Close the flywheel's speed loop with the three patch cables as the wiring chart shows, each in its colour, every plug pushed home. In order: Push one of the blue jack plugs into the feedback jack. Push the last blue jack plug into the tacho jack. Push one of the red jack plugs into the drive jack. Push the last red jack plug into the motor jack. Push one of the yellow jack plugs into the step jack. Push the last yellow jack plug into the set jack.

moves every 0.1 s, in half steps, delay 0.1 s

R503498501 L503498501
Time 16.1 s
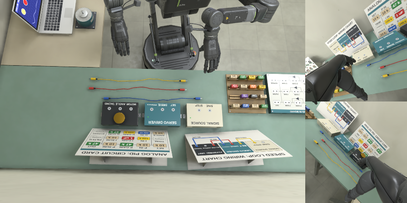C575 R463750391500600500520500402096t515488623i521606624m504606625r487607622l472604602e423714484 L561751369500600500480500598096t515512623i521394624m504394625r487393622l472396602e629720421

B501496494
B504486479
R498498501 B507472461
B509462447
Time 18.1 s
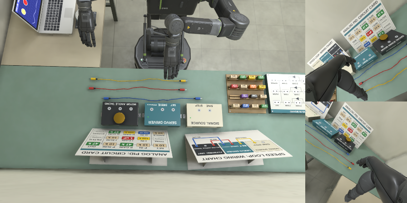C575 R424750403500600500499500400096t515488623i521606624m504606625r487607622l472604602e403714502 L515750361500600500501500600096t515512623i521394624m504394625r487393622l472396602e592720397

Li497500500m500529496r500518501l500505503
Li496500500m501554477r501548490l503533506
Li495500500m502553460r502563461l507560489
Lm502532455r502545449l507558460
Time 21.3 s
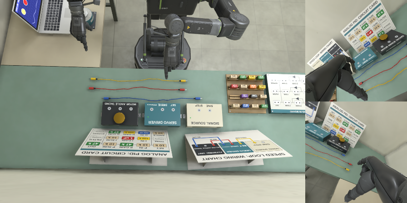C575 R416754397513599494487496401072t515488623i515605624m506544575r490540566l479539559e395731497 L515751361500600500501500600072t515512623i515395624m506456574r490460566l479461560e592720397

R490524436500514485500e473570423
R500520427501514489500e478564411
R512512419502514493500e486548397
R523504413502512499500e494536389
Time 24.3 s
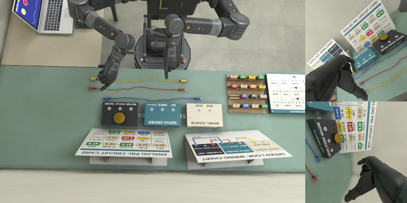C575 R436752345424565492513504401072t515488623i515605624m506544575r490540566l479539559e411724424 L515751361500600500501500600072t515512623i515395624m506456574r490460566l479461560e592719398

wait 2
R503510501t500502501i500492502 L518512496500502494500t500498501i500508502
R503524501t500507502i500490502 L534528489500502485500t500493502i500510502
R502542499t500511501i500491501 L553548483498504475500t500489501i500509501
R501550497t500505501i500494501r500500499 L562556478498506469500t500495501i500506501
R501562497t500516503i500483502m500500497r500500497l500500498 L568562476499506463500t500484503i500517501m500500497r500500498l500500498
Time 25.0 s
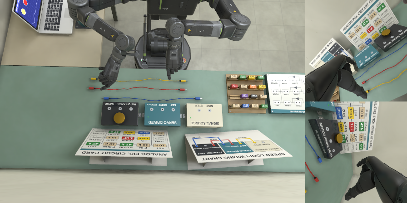C575 R436755345424565492513504401064t515491624i515597626m506544575r490540566l479539559e410726424 L519754359506600500501500600064t515509624i515403626m506456574r490460566l479461560e595721397

R501568497t500500499i500499500m500499500r499500500l500500501e498524492 L570566476498506461500t500499500i500501500m501500500r500501500l500500499
R502574499501500502500t500498499i500503499r500500501l500500501e499524490 L570568477497506459500t500502499i500497499r500500501
R501574497t500494498m500500501e501524491 L570568477497508459500m500500502r500500501l500500501
R501576497t500501500i500498500 L570570477497508459500t500501499
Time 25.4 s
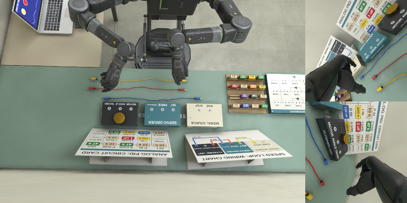C575 R436769344424564493513504401052t515500625i515591626m506543574r490540566l479539560e410731422 L535768354533594498506500600052t515500626i515409626m507457574r490460566l478461559e598724397

R501578497t501516501i501483500m500500497r500500497l500500498 L570574476497508459500t500491501i500511501m500500499r500500499l501500500
R502576499t500501500i500499500m500500501r500500499l501500500 L570572476498506461500t500499500i500499500m500500499r500499500
R502574499i500507499m500500501 L566572477498506461500t500500499m500500499r500500501e500522494
R502566499r500500501l500500501 L565574479498506461500t500503499m500500501r500500501e496524493
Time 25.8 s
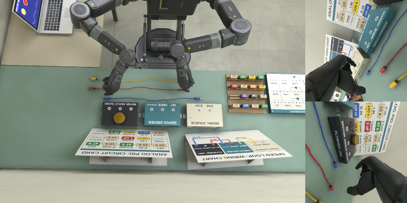C575 R436785343424564493513504401041t516507626i516582626m506543573r490540565l479539559e410737420 L549782349557582495511499599048t515498625i515412626m506456574r490460566l479461559e600729396

R502560499 L559574481497508463500e493528492
R502548499 L550568484498506473500e498530492
R502538499 L537558490500504485500
R502522499 L522536495
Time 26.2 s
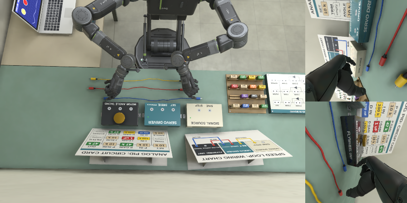C575 R436797343424564493513504401054t515499625i515594625m506544574r490540566l478539560e411742418 L560795344574566491515497599054t515500624i515406625m506456575r490460567l479461559e599734394

R503508501
L503500501498500501500
R501498504
hold
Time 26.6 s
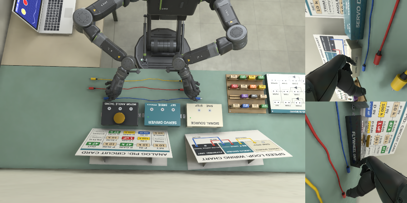C575 R436800342424564493513504401055t515499625i515594625m506544574r490540566l478539560e411743418 L563800343576564491515496599054t515500624i515406625m506456575r490460567l479461559e600736394

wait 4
L503496503
hold
L503496503
hold
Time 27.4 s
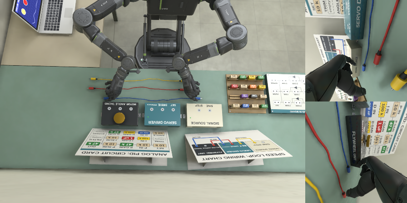C575 R436800342424564493513504401055t515499625i515594625m506544574r490540566l478539560e411743418 L563800344576564491515497599054t515500624i515406625m506456575r490460567l479461559e600736394

hold
R501508504 L501510504
R502520506498500501500e506502494 L500520506
R502528506e504508494 L500530506
R503526503 L501528504
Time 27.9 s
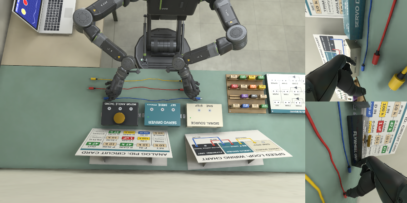C575 R436802343424564493513504401055t515499625i515594625m506544574r490540566l478539560e411744418 L563802344576564491515497599054t515500624i515405625m506456575r490460567l479461559e600737394

R501524502 L503524503
R503516501 L503516501
L503508501
R503500501
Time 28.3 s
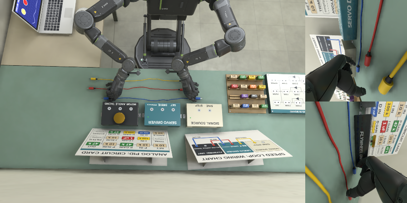C575 R436807343423564492513503401055t515499625i515594625m506544574r490540566l478539560e412746417 L563807344576564491515497599054t515500624i515405625m506456575r490460567l479461559e599740393

hold
R501498502t500503499i500497500 Lt500498500i500501500
R501498504t500503500i500494501m500500499 L501498502t500493501i500506501m500500499r500500499
Rt500500499i500498500m501500500 Lt500498500i500502500
Rt500501500m501500500 Lt500496500i500504500
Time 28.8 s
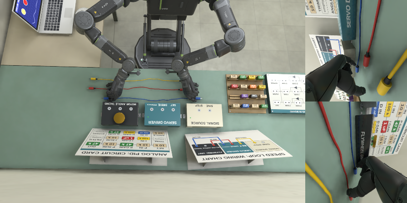C575 R436808343424564492513503401050t515502624i515590626m506544574r490540566l478539560e412746417 L563807344576564491515497599049t515497625i515409626m506456574r490460566l479461559e599740393

Rt500503499i500499498m500500501 L503498501t500493500i500507500m500500497r500500498l500499498
R499498503t500505500i500497500m499500500 L504500499t500499499i500502497m500500501r500500501l500500501
R497500503t500509501i500491500m499500498r500500499l501500498 L508502498t500498494i500503493m500500501r500500501l500500501
R494504502t500501498i500497495m500500499r500500501l501500500 L510504497t500499498i500501500r500500501l500500501
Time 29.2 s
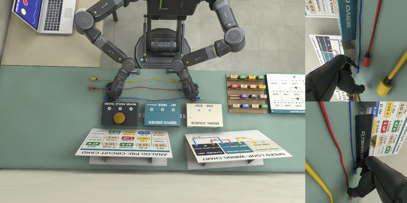C575 R436808343424564492513503401046t515505624i515589625m506544574r490540566l478539560e412746417 L563808344576564491515497599043t515493624i515414624m506457573r490460566l479461559e599741393

R494504502t500503492i500497492m500500501 L510506497t500493500i500506501m500500498r500500498l500500498
R492504501i500500492m500500501r500500501l500500501 L510506497t500501498i500503493m499500500r500500499l500500501
R492504502t500501493i500498492 L510506499t500500493i500501492m500500501r500500501l500500501
R492504502t500504492i500497494 L510504499i500498492r500500501
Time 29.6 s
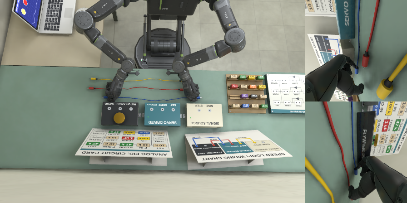C575 R434809343424564492513503401039t515509617i515584617m506544574r490540566l479539560e411747418 L565809343576564491515497599037t515490622i515419619m506456573r490460565l479461559e600741393

R494504502t500505498i500496499m500500499r500500499l500500499 L510504499t499497492i500502493
R494502502t500502496i500499497m501500500r499500500l500501500 L508502499t500496492i500504493
R496500501t501505494i501496495l500501500 L508502498t501495492i501504493
R498498501t501503494m500500501l500500501 Lt501495494i501504497
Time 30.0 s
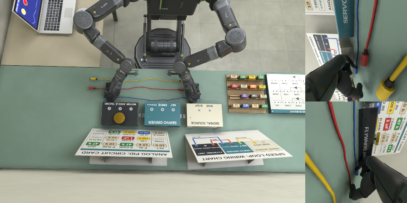C575 R433810343423564492513503401033t516513612i516580612m506544574r490540566l479539559e410747418 L566810343576564491515497599033t515487611i515421610m506456575r490460566l479461560e601742393

Rt500503496i500496497 Lt501496497i501504499
Ri500501500l500499500 Lt500498499i500501499m500500499
Rt500504499i500497499m500500499r501500499l500500499 Lt500495499i500504499m500500498r500500498l500500498
Rt500502500i500498500m500500499r501500500l501500500 L502498499t501492498i501507498m500500497r500500497l501500497
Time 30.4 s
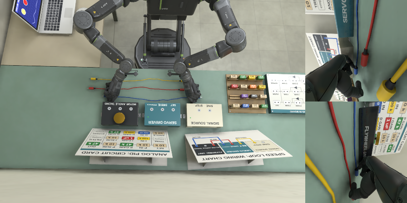C575 R432810343423564492513503401028t516517607i516577608m506544575r490540566l478539560e410747418 L567810342576564491515497599027t516483607i516424607m506456574r490460566l479461560e601742393

R501496504i500498499l501500500 Lt501490498i501510498m500500497r500500497
Rt501505499i501496499m500500499r500500499l501500499 Lt501492498i501508498m500500497r500500497l501499497
Rt501509498i501492498m500500497r500500497l500500497 L501498502t501494499i501506499m500500497r500500497
Rt501510498i501491498l501500497 Lt500505502i499494503m500500503r500500502l500500502
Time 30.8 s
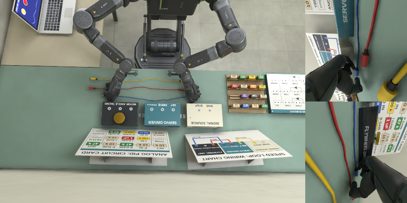C575 R432810343424564492513503401022t516521606i517573607m506544573r490540566l479539559e410747419 L567810342576564491515497599012t517473604i518434605m506456570r490460562l479460556e601742393

Rt501507498i501493498m500500497r500500497l501500497 Li499493503r500499504l500501503
Rt500495501i499504502m500500503r500500502l500500502 Lm500500504
Rt500495502i499503503 Lt500501500i500501500r500500502l500500502
Rt499496502i499503502r500500502 Lt500497499i500504499l500500501
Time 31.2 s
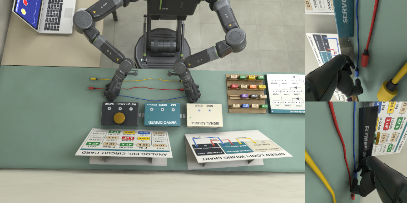C575 R432810343424564492513503401015t517526605i517568606m506544572r491540564l479539558e410747419 L566810342576564491515497599021t517478607i517428608m506456574r490459565l479461559e601742393

Rt500500501r499501501 Lt500498500i500502500
L502498499t500497499i500502499
Lt500500501i500499500
hold
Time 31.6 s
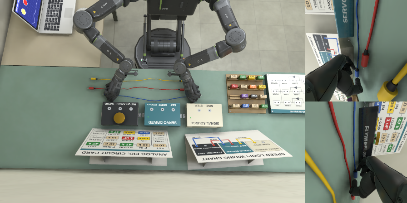C575 R432810343424564492513503401017t517524607i517569608m506544574r490540566l479539559e410747419 L567810342576564491515497599017t517476606i517431607m506456574r490460566l479461560e601742393

hold
hold
R506500500494514500500t501505499i501495500 L496500501494488500500t501495500i501504501
R510504497489524499500 L492504501487476500500e462514491
R510506497489524499500t500504500 L491508499487476500500i500505500
